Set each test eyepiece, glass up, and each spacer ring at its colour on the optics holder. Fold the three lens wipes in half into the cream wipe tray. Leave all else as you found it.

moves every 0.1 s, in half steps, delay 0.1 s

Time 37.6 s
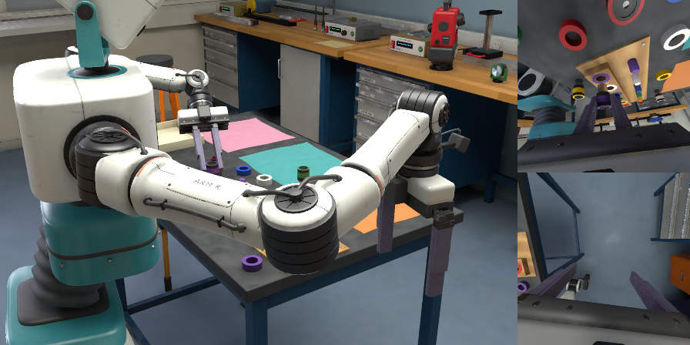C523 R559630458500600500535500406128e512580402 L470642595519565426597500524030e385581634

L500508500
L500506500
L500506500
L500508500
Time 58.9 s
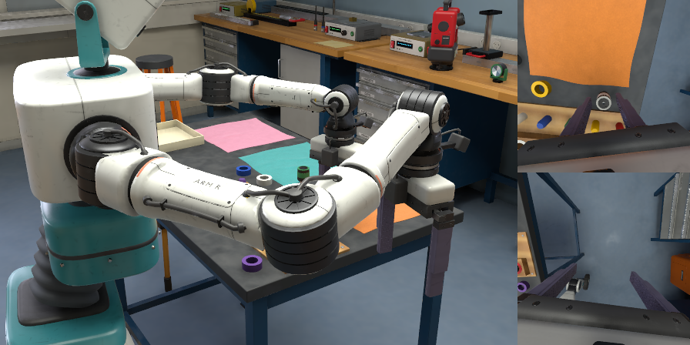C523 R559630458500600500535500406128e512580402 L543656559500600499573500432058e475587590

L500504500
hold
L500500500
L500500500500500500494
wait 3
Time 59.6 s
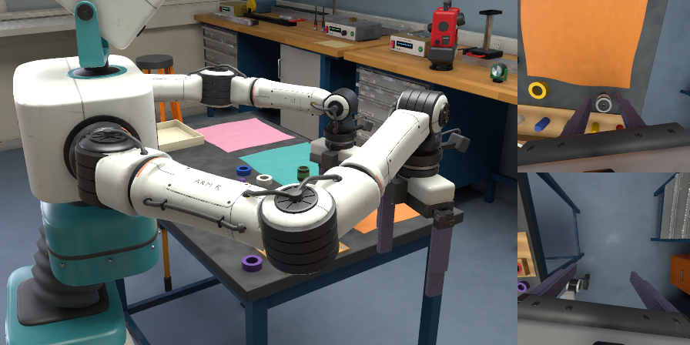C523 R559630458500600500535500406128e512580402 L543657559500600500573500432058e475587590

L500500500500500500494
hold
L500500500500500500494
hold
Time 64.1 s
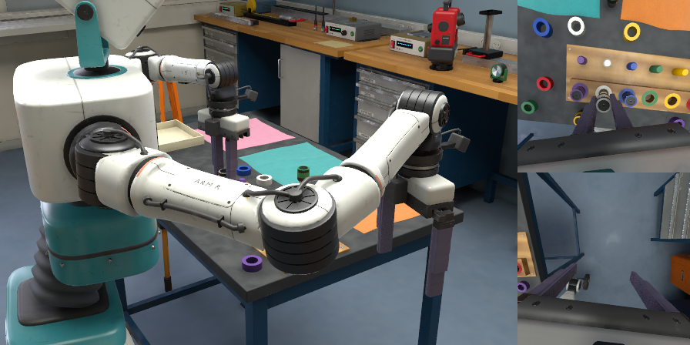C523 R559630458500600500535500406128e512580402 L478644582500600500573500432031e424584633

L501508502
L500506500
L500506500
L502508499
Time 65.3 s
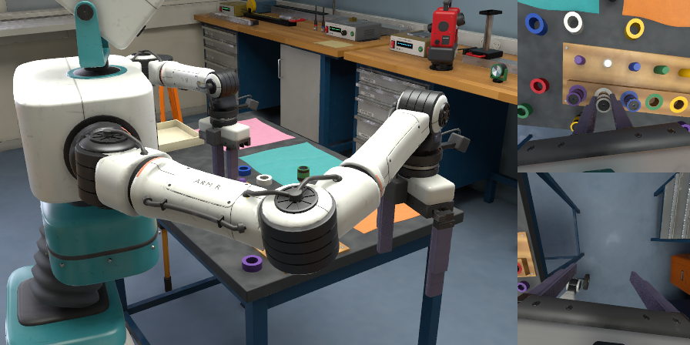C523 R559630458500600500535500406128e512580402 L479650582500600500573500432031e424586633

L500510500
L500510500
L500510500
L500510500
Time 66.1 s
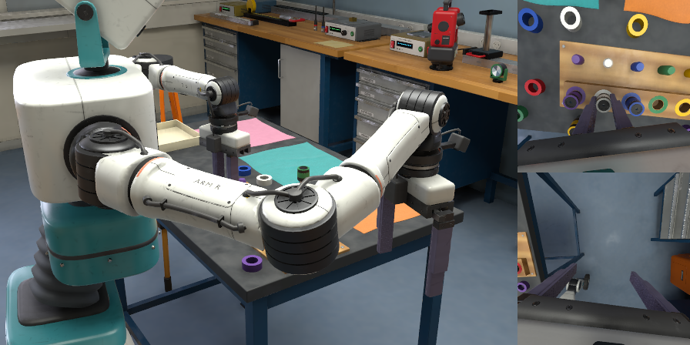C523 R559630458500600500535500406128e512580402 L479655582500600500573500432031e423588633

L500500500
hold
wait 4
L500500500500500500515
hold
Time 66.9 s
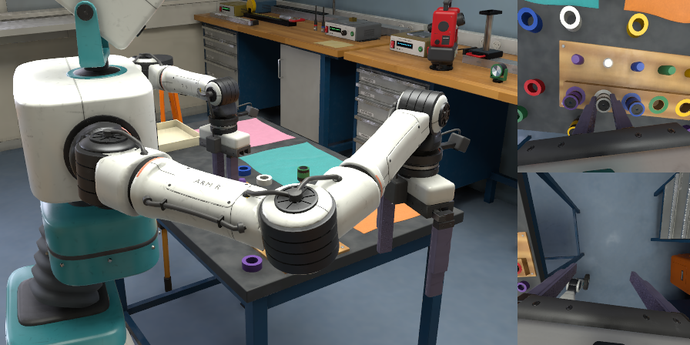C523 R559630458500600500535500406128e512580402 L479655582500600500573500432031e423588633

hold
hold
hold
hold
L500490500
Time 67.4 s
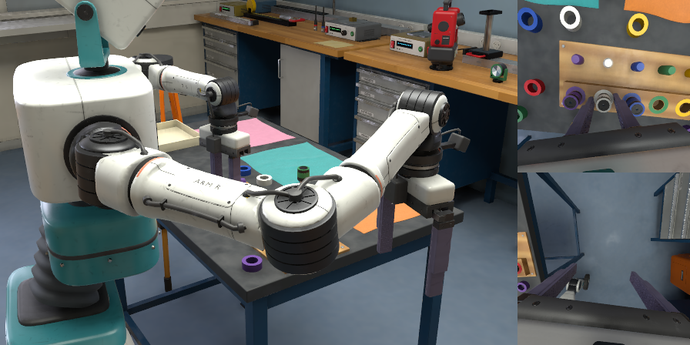C523 R559630458500600500535500406128e512580402 L479655582500600500573500432046e423588633

L500478500
L500464500
L500452500
L503440501
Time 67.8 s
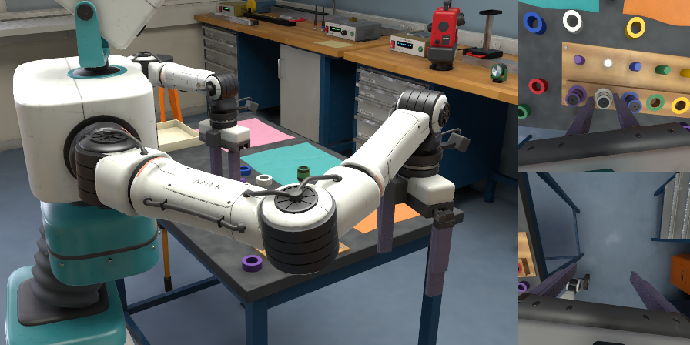C523 R559630458500600500535500406128e512580402 L479649582500600500573500432046e424585633

L508436504
L526448517
L545464528500500500504
L555482535
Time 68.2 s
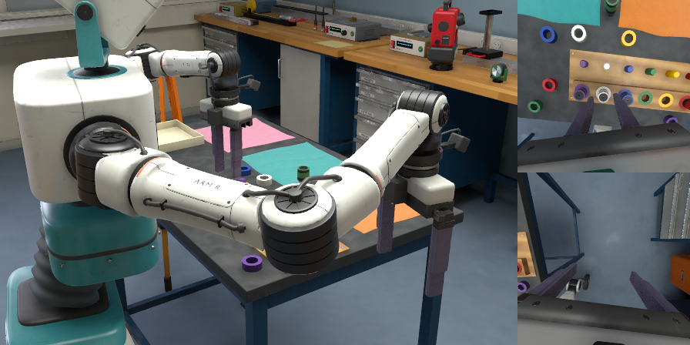C523 R559630458500600500535500406128e512580402 L483636585500600500573500432046e427581633

L559496540500500500507
L560502542
L561502539
L561500539
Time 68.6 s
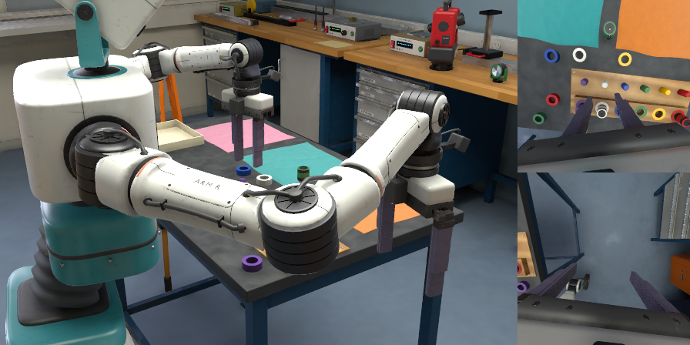C523 R559630458500600500535500406128e512580402 L496635594499600499573500432053e433582631

L561500539502498499505
L561500539
L563500539501500497500
Re499500498 L563500539e534488481
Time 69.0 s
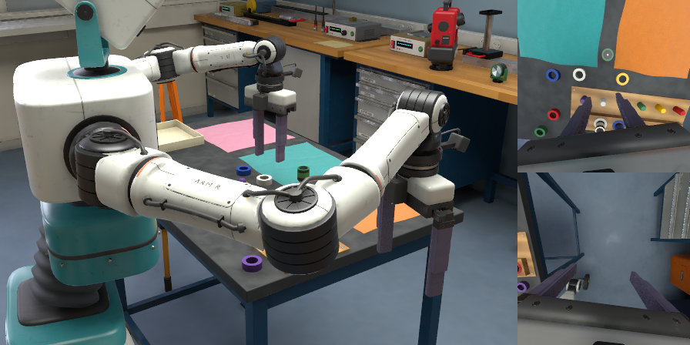C523 R559630458500600500535500406128e512580402 L509635603499600499574501432058e441581627

L562500541
L562502541
L560508537
L547520529
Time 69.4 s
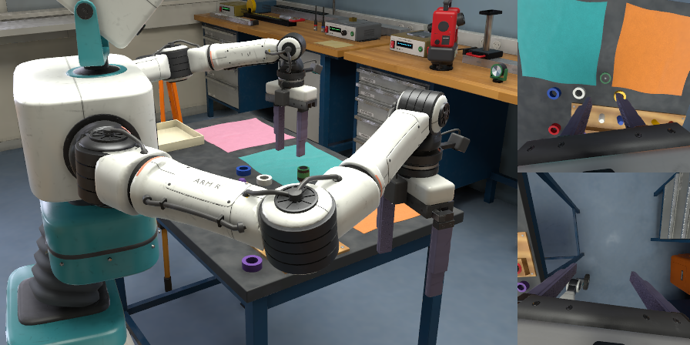C523 R559630458500600500535500406128e512580402 L522635612499600499574500432058e450579621

L531532519
L516532510
L506524504
L501514502
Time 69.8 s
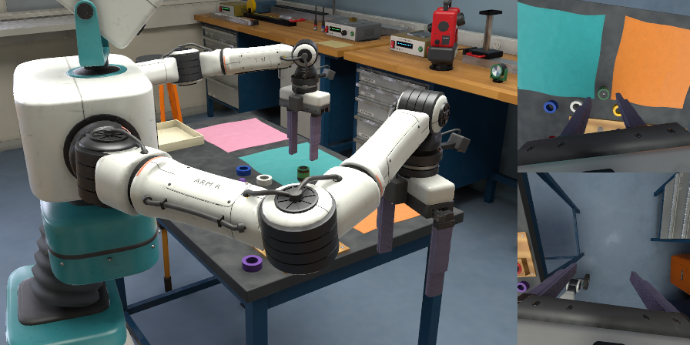C523 R559630458500600500535500406128e512580402 L528641615499600500574500432058e453581619

hold
hold
hold
L500508500
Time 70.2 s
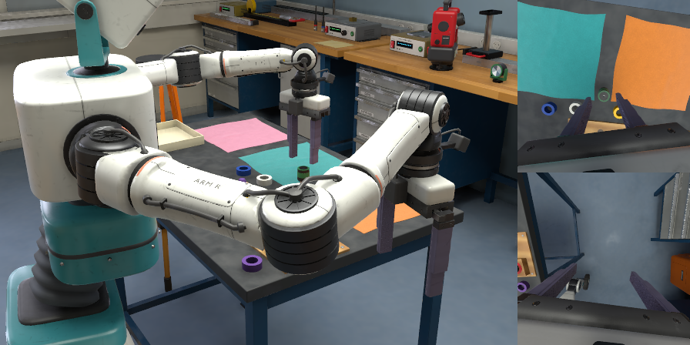C523 R559630458500600500535500406128e512580402 L528643615500600500574500432058e453582619

L500518500
L500530500
L500538500
L499544498
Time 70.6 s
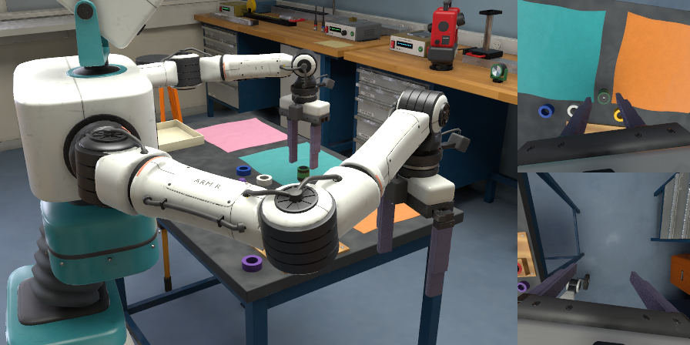C523 R559630458500600500535500406128e512580402 L528649615500600500574500432058e453584619

L500542500
L500534500
L500522500
L500512500
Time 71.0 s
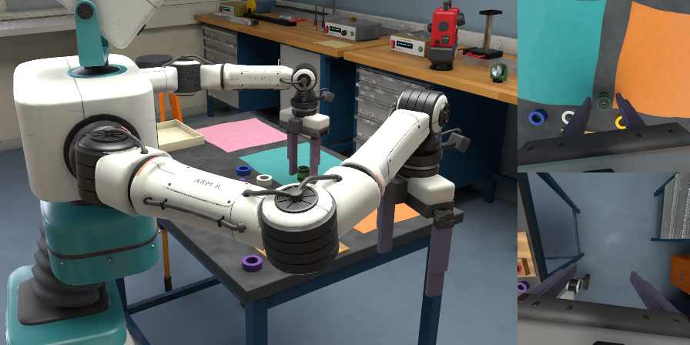C523 R559630458500600500535500406128e512580402 L528656615500600500574500432058e453588618

hold
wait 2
L500500500500500500494
hold
hold
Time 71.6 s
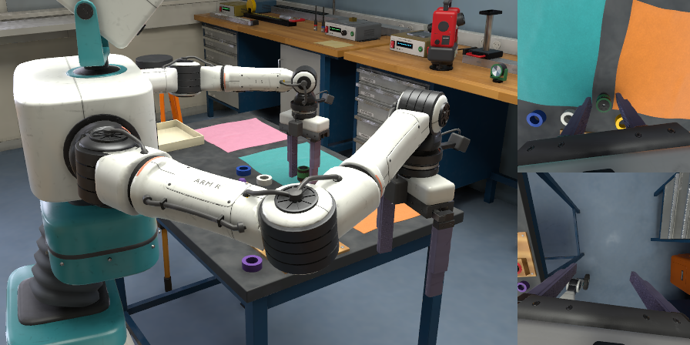C523 R559630458500600500535500406128e512580402 L528657615500600500574500432052e453588618

L500500500500500500494
hold
L500498500500500500494
hold
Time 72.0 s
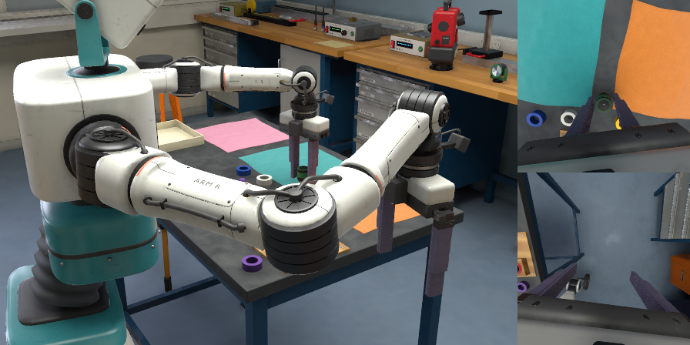C523 R559630458500600500535500406128e512580402 L528656615500600500574500432040e453588618

L500500500500500500494
hold
L500500500500500500494
L500500500
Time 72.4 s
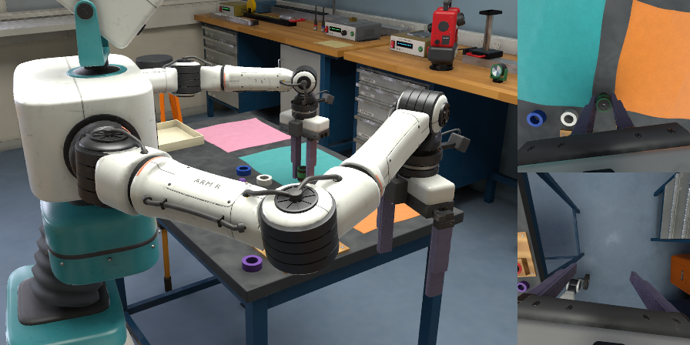C523 R559630458500600500535500406128e512580402 L528656615500600500574500432031e453588618

L500500500500500500494
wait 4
L500488500
L500474500
L500456500
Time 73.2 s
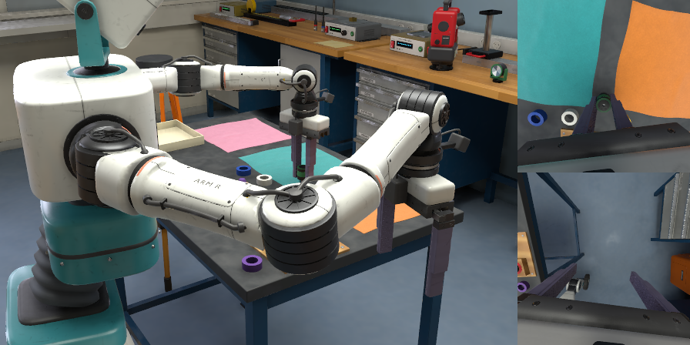C523 R559630458500600500535500406128e512580402 L528654615500600500574500432031e453587619

L500444500
L500428500
L499420496
L492424482
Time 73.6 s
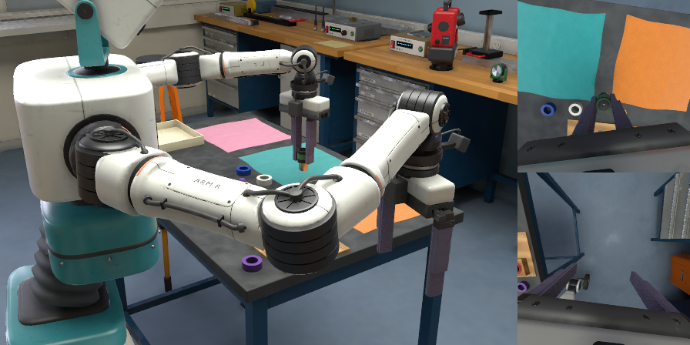C523 R559630458500600500535500406128e512580402 L528639615500600500574500432031e453580619

L482438464
L470462447
L463486432
L460498427
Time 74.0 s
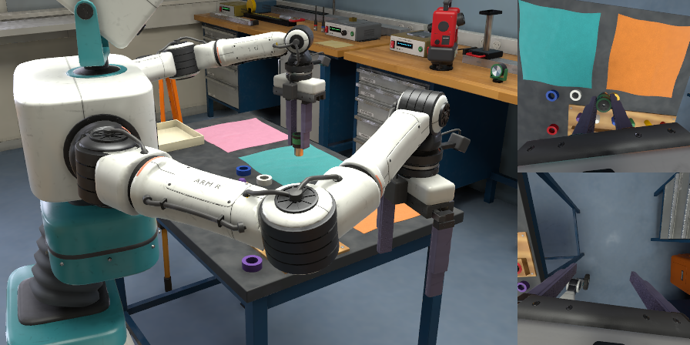C523 R559630458500600500535500406128e512580402 L523630606501600501574500432031e451577620

L461500424
L461500424
L461502424
L461502424
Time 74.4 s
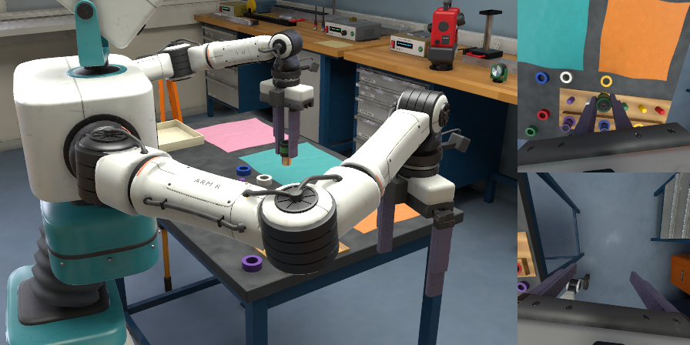C523 R559630458500600500535500406128e512580402 L514630587501600501574500432031e449579622

L461500424
L461498424
L459500425e516494491
Re499502498 L461500424e515478489
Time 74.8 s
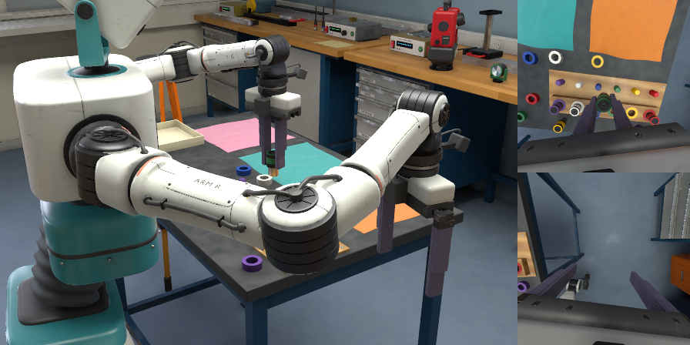C523 R559630458500600500535500406128e512580402 L505630570500600500574500432031e451579620

L462502426e517474486
L463516432e520494483
L469534443
L483550466
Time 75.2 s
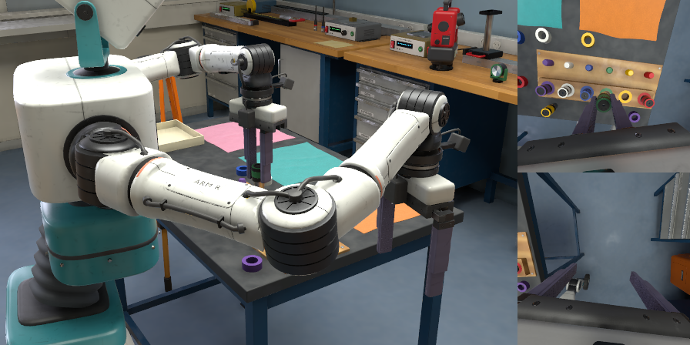C523 R559630458500600500535500406128e512580402 L497634555500600501574500432031e456577617

L493554485
L499544496
L500530500
L501516502
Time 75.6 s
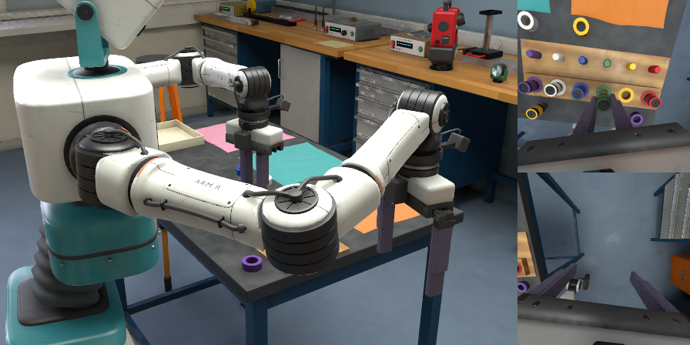C523 R559630458500600500535500406128e512580402 L497643554500600500574500432031e456582616

hold
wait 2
L500500500
L500504500
L499506498
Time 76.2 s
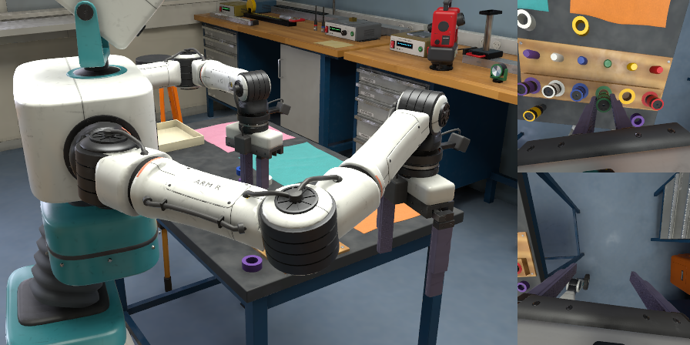C523 R559630458500600500535500406128e512580402 L497644554500600500574500432031e456582617

L499508498
L499508498
L500506500
L500506500
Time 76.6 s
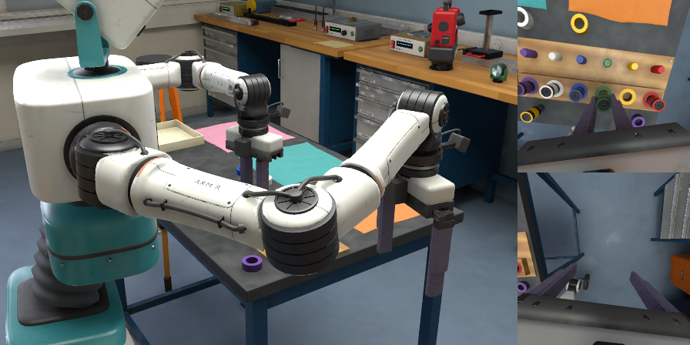C523 R559630458500600500535500406128e512580402 L496646553500600500574500432031e456583616

L498508501
L498510501
L500510500
L500510500
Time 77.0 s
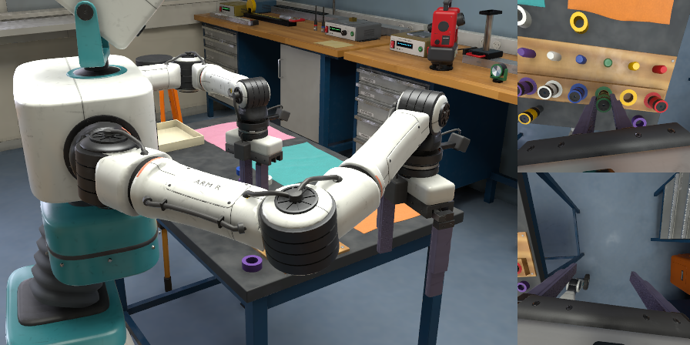C523 R559630458500600500535500406128e512580402 L496648553500600500574500432031e456584616

L500510500
L500510500
L500508500
L500508500
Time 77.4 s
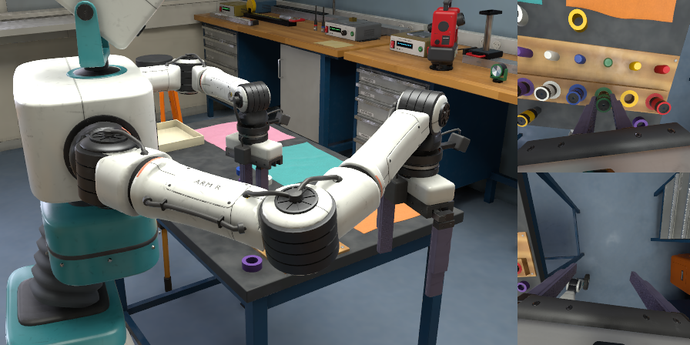C523 R559630458500600500535500406128e512580402 L496651553500600500574500432031e456586616

L500510500
L500510500
L500510500
L500510500
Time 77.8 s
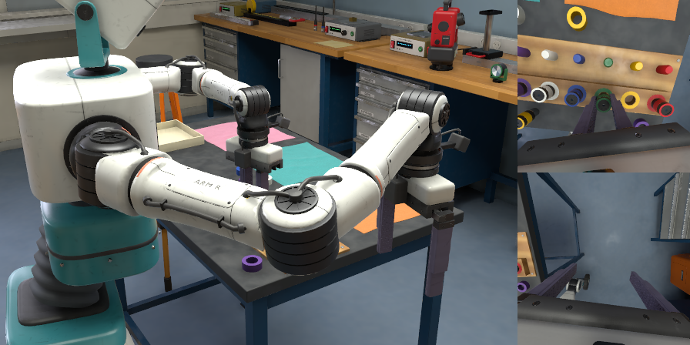C523 R559630458500600500535500406128e512580402 L496653553500600500574500432031e455587616

L500508500
L500508500
L500510500
L500508500
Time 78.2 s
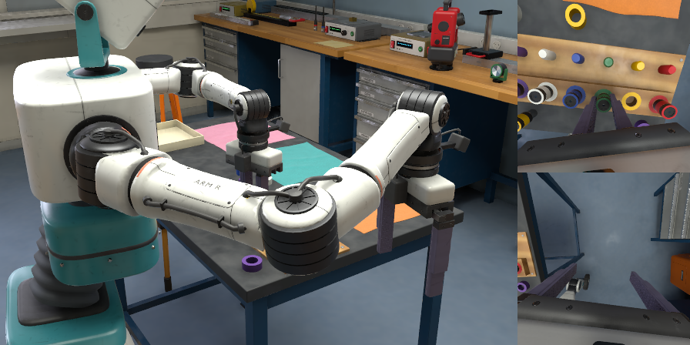C523 R559630458500600500535500406128e512580402 L496655553500600500574500432031e455588616

L500500500
hold
hold
hold
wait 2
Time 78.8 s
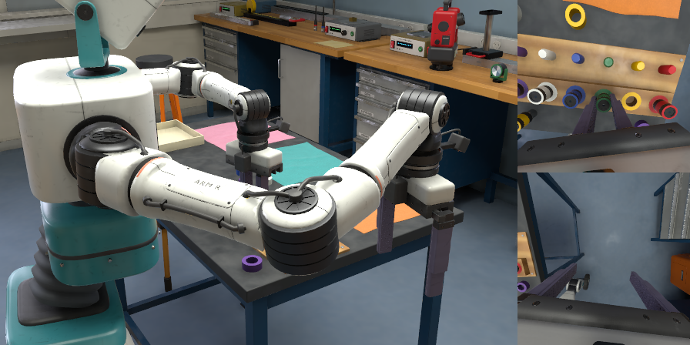C523 R559630458500600500535500406128e512580402 L496655553500600500574500432031e455588616

L500500500500500500515
hold
hold
hold
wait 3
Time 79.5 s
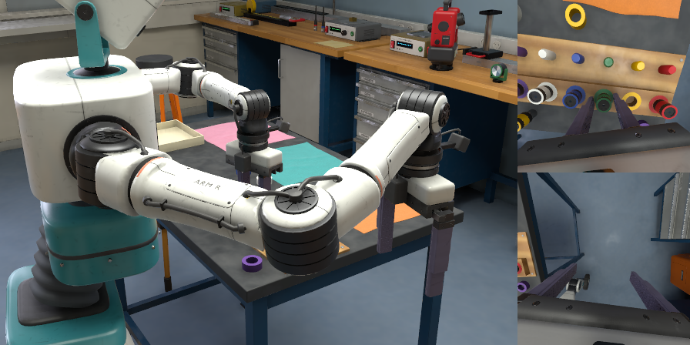C523 R559630458500600500535500406128e512580402 L496655553500600500574500432046e455588616

hold
L500492500
L500484500
L502474499
L500466500
L500458500
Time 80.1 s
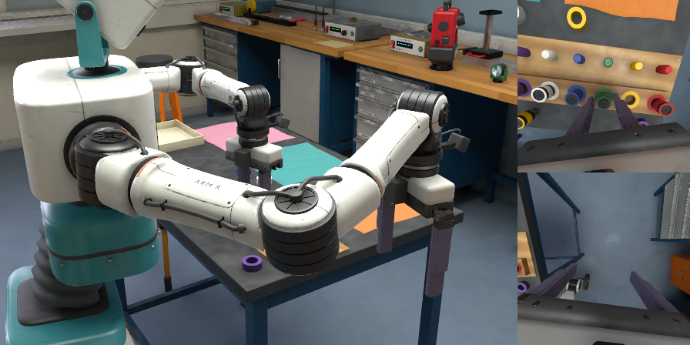C523 R559630458500600500535500406128e512580402 L496650553500600500574500432046e456585616

L500452500
L498450501
L493452504500502500503
L483458514
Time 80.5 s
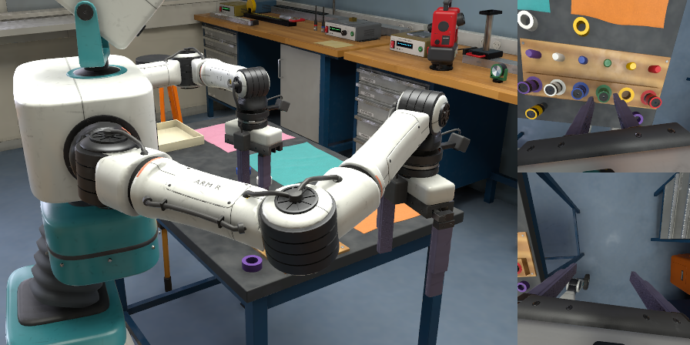C523 R559630458500600500535500406128e512580402 L496640554500600500573500432046e456580617

L473468521500502500505
L464482526
L461494529501502502500
L460498532501504502500
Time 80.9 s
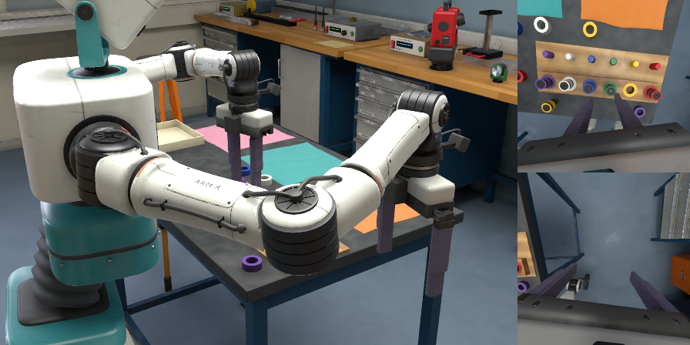C523 R559630458500600500535500406128e512580402 L489634558501600500573500431051e449578622

L460500532500504500504
L457500531
L457500531501502502503
L459502530501504502500
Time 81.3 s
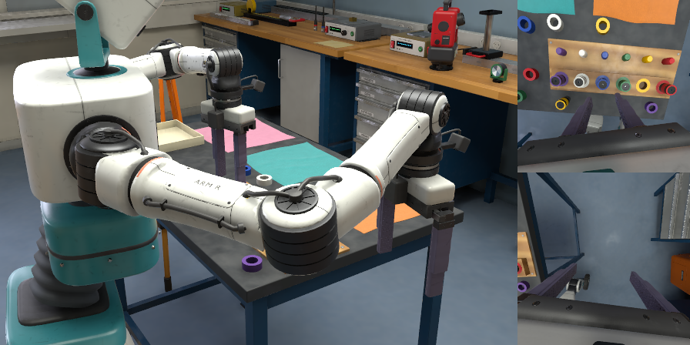C523 R559630458500600500535500406128e512580402 L480634565501600500571499430058e438578628

L460502532
L460500532501502502500
L459500530501502502500
L459500530500504500500
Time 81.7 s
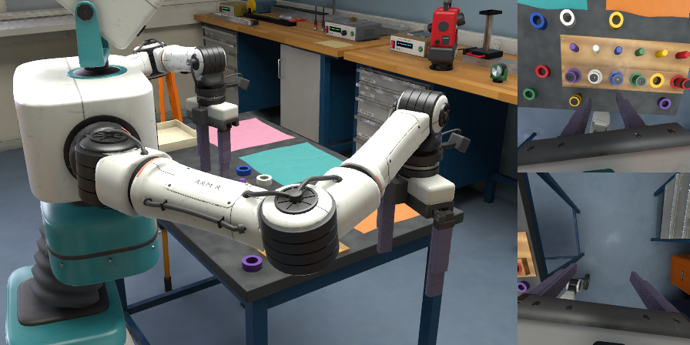C523 R559630458500600500535500406128e512580402 L471634572500600500569500428058e427579633

L458500532500504500503
L458500532
L459500530501502502500
L459504530
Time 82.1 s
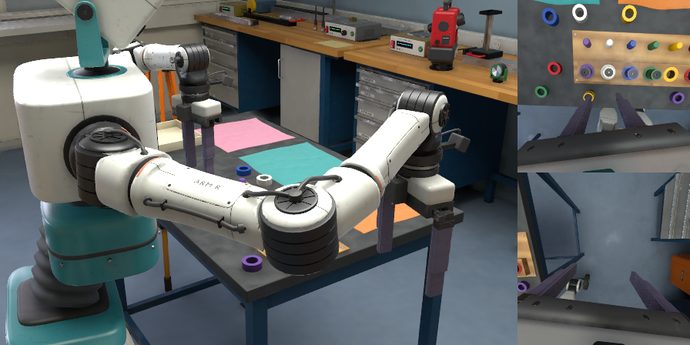C523 R559630458500600500535500406128e512580402 L462634579501600500568499426061e412579636

L461510529
L471518522
L485524513
L496524508
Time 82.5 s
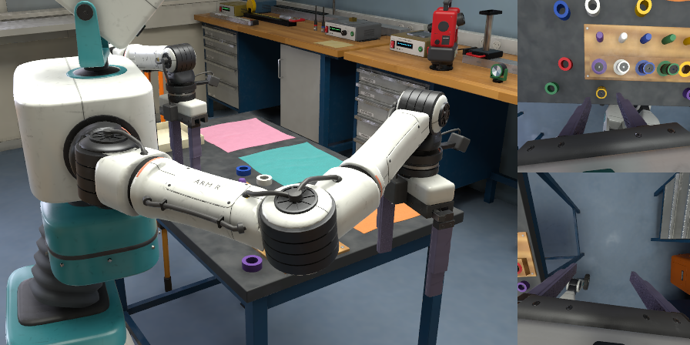C523 R559630458500600500535500406128e512580402 L455637584500600500567500426061e401579636

L499518504
L500510500
hold
hold
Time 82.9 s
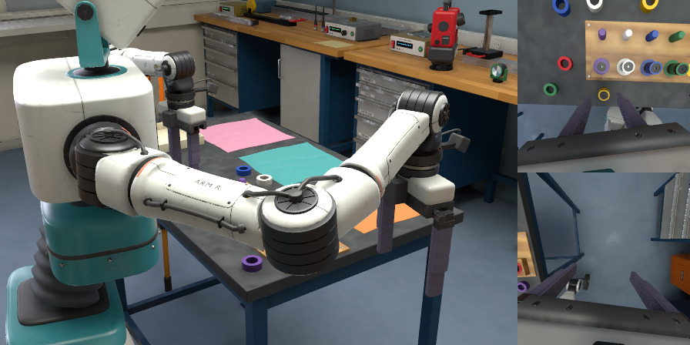C523 R559630458500600500535500406128e512580402 L454640585500600500567500426061e400580636

hold
hold
L501510502
L501522502
L500534500
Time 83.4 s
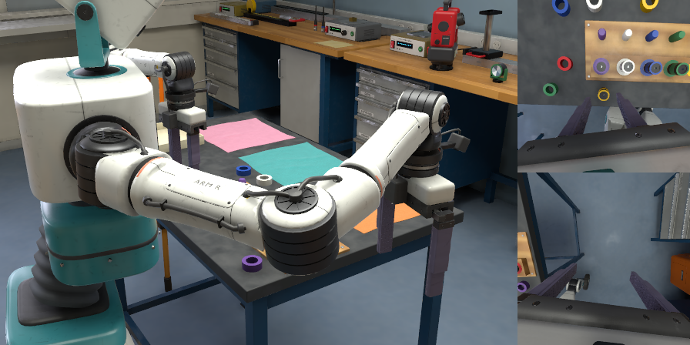C523 R559630458500600500535500406128e512580402 L454642585500600500567500426061e400581636

L502546499
L500552500
L497548499
L497538499
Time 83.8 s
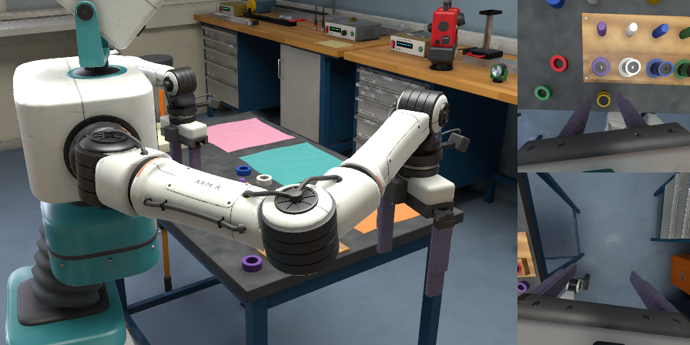C523 R559630458500600500535500406128e512580402 L454652585500600500567500426061e399584636

L497526499
L499512498
hold
hold
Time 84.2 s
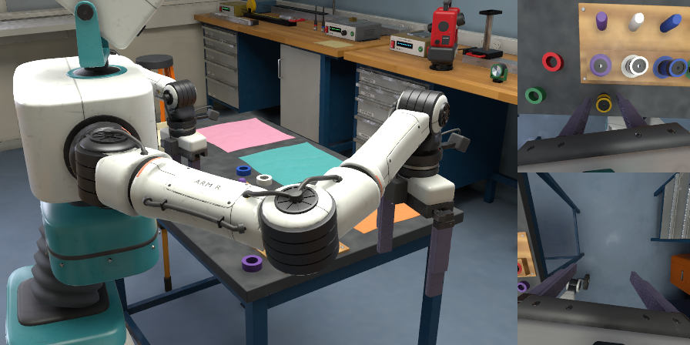C523 R559630458500600500535500406128e512580402 L454656584500600500567500426061e399585636

L500500500500500500494
hold
hold
L500500500500500500494
hold
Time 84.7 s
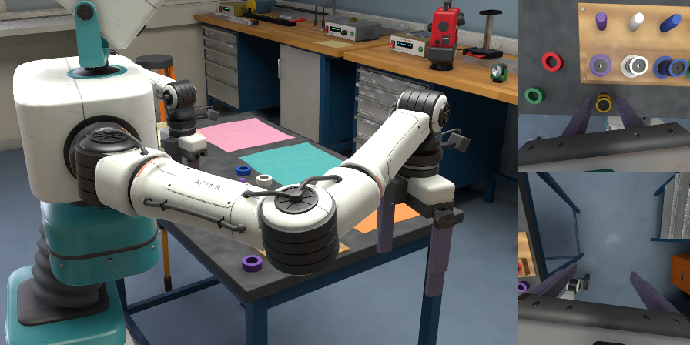C523 R559630458500600500535500406128e512580402 L454656584500600500567500426048e399585636

L500500500500500500494
hold
L500500500500500500494
hold
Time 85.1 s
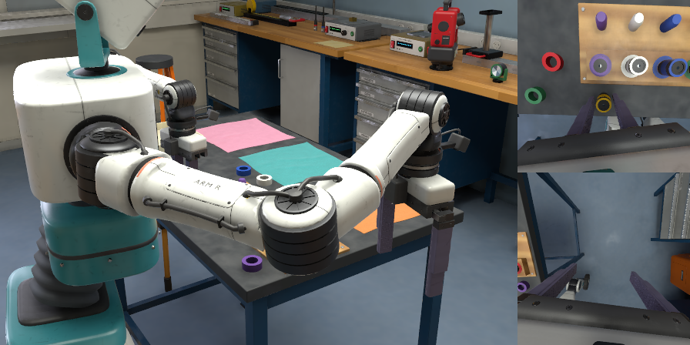C523 R559630458500600500535500406128e512580402 L454656584500600500567500426036e399585636

L500500500500500500494
hold
L500500500500500500494
hold
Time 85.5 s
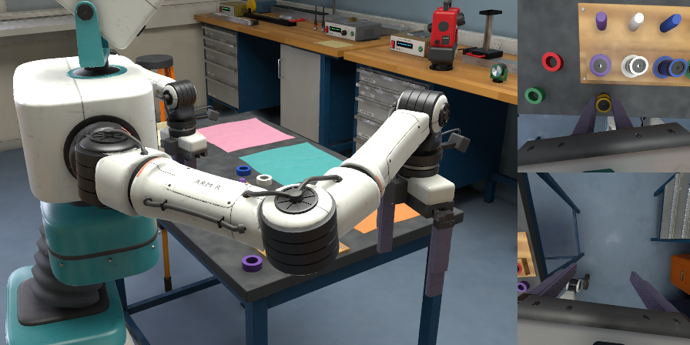C523 R559630458500600500535500406128e512580402 L454656584500600500567500426031e399585636

hold
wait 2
L501488502
L501474502
L503458501e504480501
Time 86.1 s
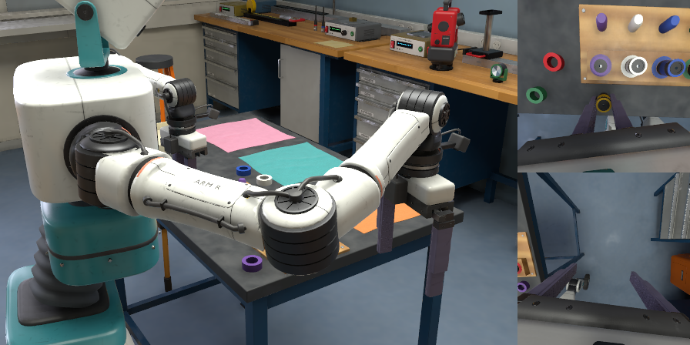C523 R559630458500600500535500406128e512580402 L454654585500600500567500426031e399584636

L504444501
L502428499
L499420496
L511426488
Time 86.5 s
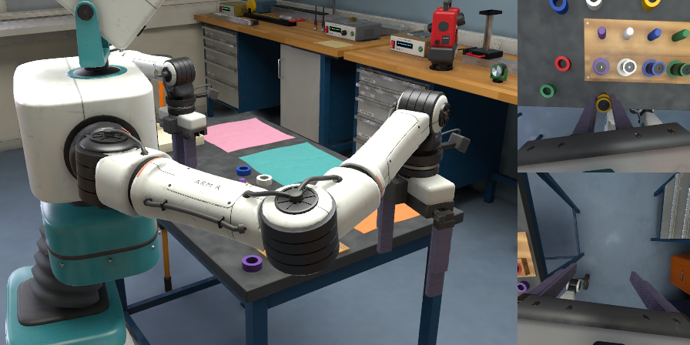C523 R559630458500600500535500406128e512580402 L454639584501600500567500426031e400579636

L529438478
L548462466
L561488453
L564500446
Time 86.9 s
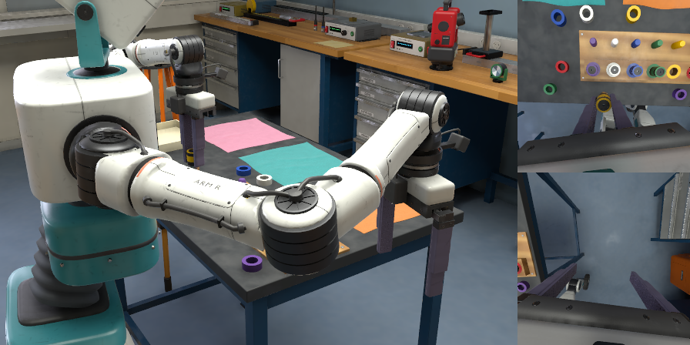C523 R559630458500600500535500406128e512580402 L464630577499600500567501426031e419577635

L564500444
L561500442e588494467
L561500442e584490460
L561500442e577490458
